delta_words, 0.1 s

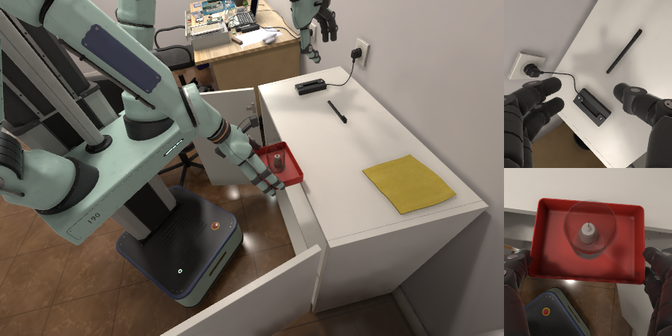R -35 499 450, 49 86 14, 27 0 -96, 145, tips 0 -85 177, 15 83 178, -15 83 179. L 187 345 817, 44 89 10, -55 36 -75, 68, tips 0 46 176, 15 -45 178, -15 -45 178. Camera 1362, -11 74 66, 99 14 0

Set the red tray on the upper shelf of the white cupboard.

R left 9 down 11 near 14 cw 2 tipleft 1 close 15t500516504i500487503m500487503 L right 0 open 1t500500500i500500500m500500500
